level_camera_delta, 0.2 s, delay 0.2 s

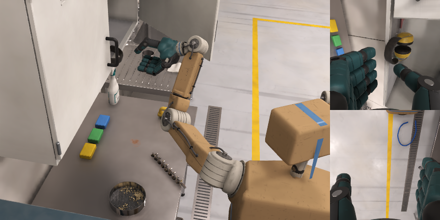R 804 1255 1377, 0 100 0, -98 0 18, 156, tips 0 -96 181, 43 93 184, 14 93 184, -14 93 184, -43 93 184. L -63 853 1459, -87 40 29, -41 -91 3, 39, tips 0 34 180, 43 -31 184, 14 -31 184, -14 -31 184, -43 -31 184. Camera 2363, 3 62 78, 100 -4 0

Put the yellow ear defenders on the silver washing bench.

R500500500500500500500 L494489497491500504501t500501500i500500500m500500500r500500500l500500500
